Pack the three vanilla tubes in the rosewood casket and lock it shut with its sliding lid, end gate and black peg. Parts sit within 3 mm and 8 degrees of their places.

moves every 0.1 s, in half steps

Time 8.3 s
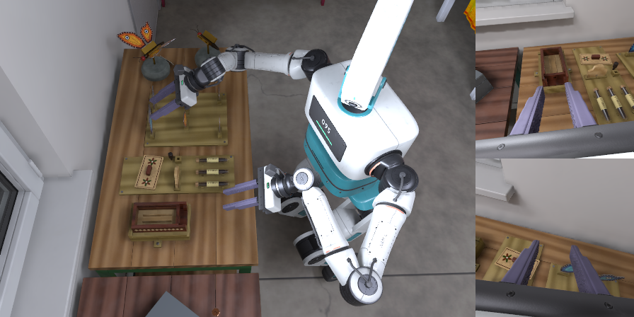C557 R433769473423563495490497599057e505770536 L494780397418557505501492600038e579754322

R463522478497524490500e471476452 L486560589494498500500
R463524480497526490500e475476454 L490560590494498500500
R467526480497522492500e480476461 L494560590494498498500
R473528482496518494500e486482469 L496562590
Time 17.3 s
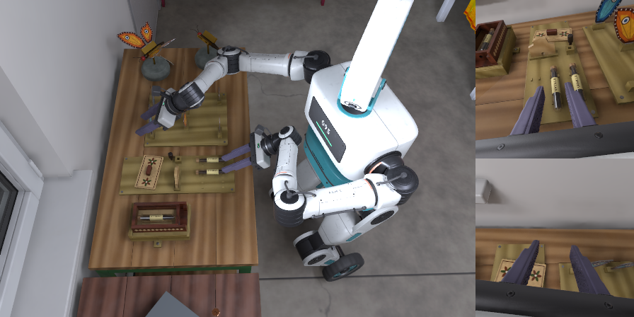C557 R422781467430571510514500599057e498761525 L493811446419559498498500600038e539752375

L500514500
L500524500
L500536500
L500542500
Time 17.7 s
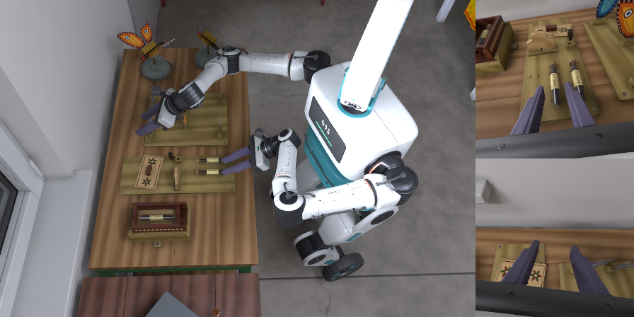C557 R422781467430571510514500599057e498761525 L493816446419559498498500600038e539754376

L500536500
L500524500
L500512500
hold
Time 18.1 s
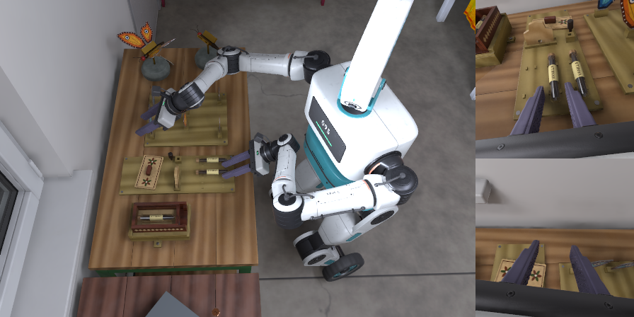C557 R422781467430571510514500599057e498761525 L493821446419559498498500600038e539758377

hold
L500500500500500500477
hold
hold
hold
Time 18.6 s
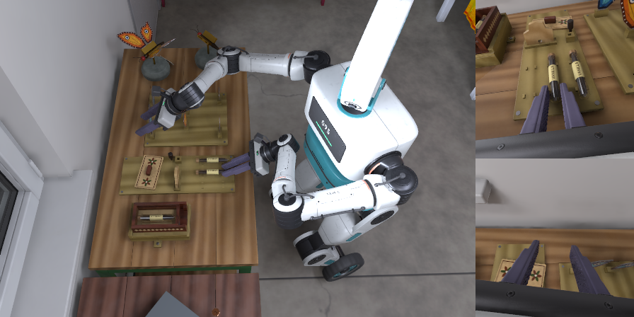C557 R422781467430571510514500599057e498761525 L493822446419559498498500600021e539758377

hold
hold
L500496500
L500484500
L500468500
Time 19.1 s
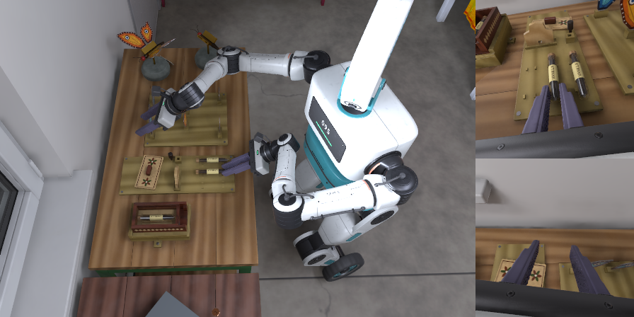C557 R422781467430571510514500599057e498761525 L493820446419559498498500600018e539757376

L500440500
L498416498e499448486
Re500500500 L489408487e503442478
L478416475500498498500e508450464
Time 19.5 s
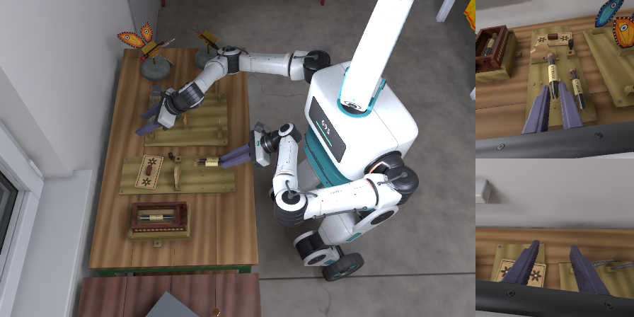C557 R422781467430571510514500599057e498761525 L492804445419559498498500600018e539748373

L459444451500496496500e515462451
L442470434500496496500e520480439
L433488424500494494500e524490435
L433496422500494494500e524496443
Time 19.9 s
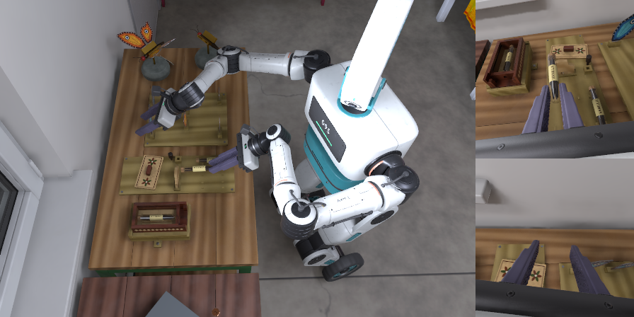C557 R422781467430571510514500599057e498761525 L482796434421562496495500600018e543742361

L433498422500494494500e523498449
L431498421500494494500e521494459
L431500421500496494500
L433498422500496494500
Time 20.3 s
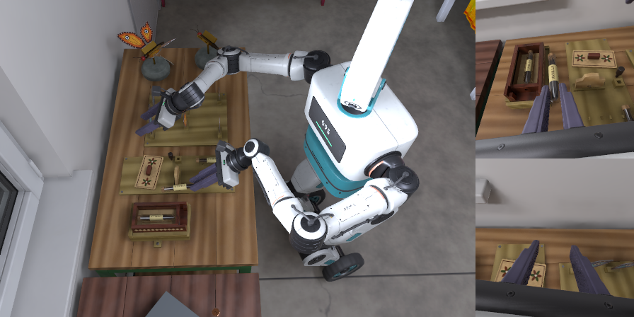C557 R422781467430571510514500599057e498761525 L466795415425566493491500600018e548742352

L433498420500494494500
L433498424500494496500
L440502432500496496500
L453506445500496496500
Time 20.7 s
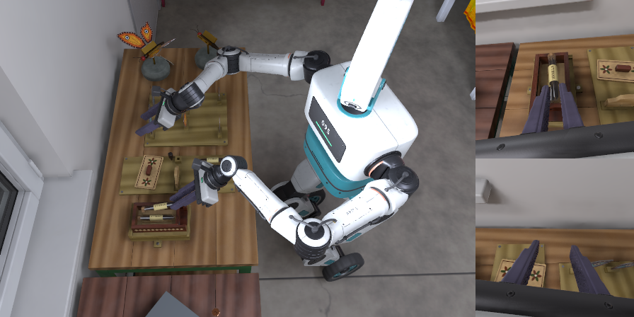C557 R422781467430571510514500599057e498761525 L453795400428569491487500599018e550743349

L470512466
L487516485
L496512494
Le502494498
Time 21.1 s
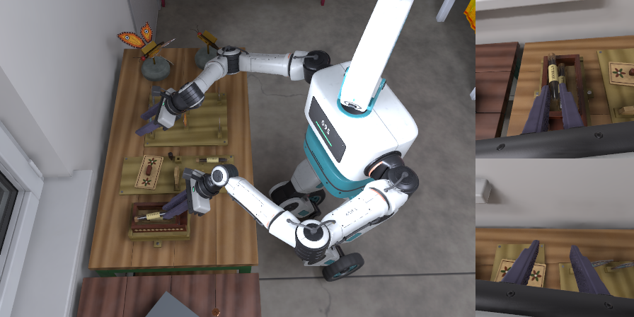C557 R422781467430571510514500599057e498761525 L447798393430570490486500599018e550745349

hold
hold
hold
hold
L500512502
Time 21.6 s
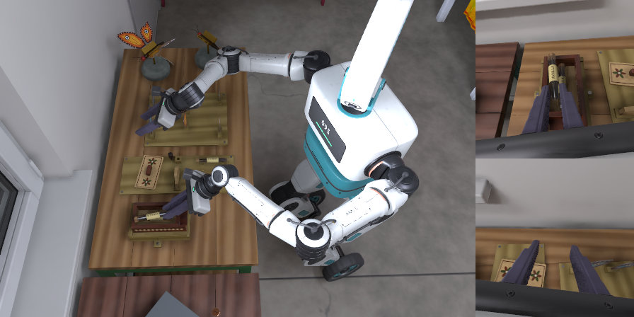C557 R422781467430571510514500599057e498761525 L447798393429570490486500599018e550743349

L500526502500498500500
L500536502
L500534502
L500530500
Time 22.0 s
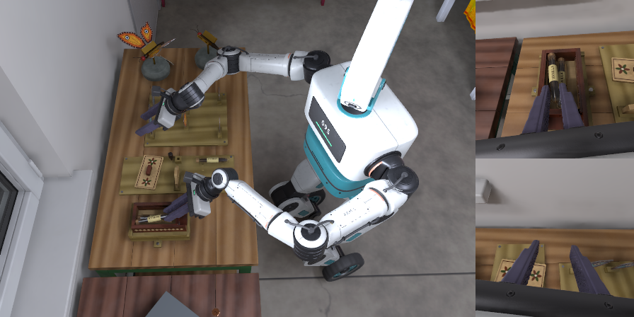C557 R422781467430571510514500599057e498761525 L447805394430570489485500599018e549747350

L500524500
L500514500
hold
hold
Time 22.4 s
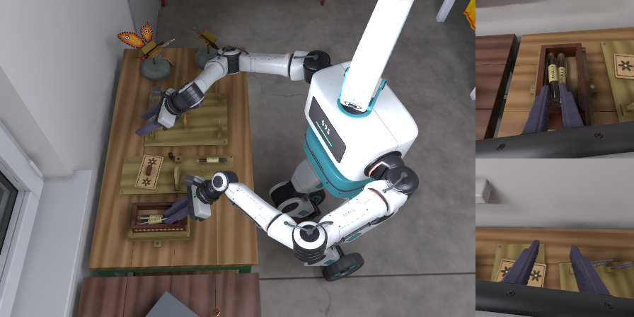C557 R422781467430571510514500599057e498761525 L447808393429570489485500599018e549749350

hold
L500502502500500498504
hold
hold
hold
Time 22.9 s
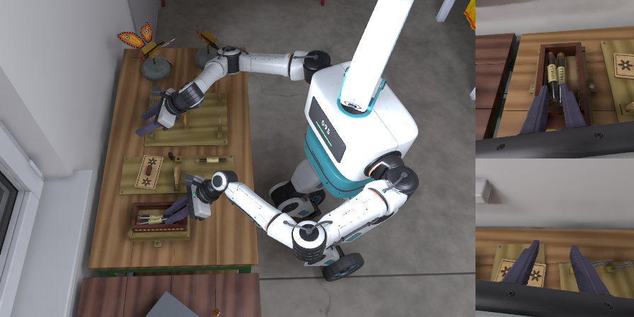C557 R422781467430571510514500599057e498761525 L447808394430570489485500599022e549749350

L500490498
L500474498
L504456504500502500516
L509442513500502502500
